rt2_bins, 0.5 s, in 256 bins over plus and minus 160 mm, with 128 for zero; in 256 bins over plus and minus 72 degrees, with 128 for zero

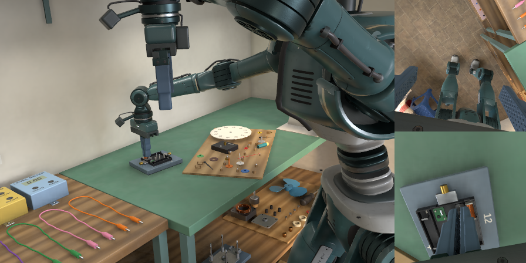R 518 -510 49, 0 0 -100, 61 -79 0, 3. L 392 140 410, 0 0 -100, 0 -100 0, 110. Base. Camera 352 837 571, -1 -95 -32, -100 3 -5

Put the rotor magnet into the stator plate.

0 128 128 126 128 128 128 244 128 128 128 128 128 128 0 128 128 128
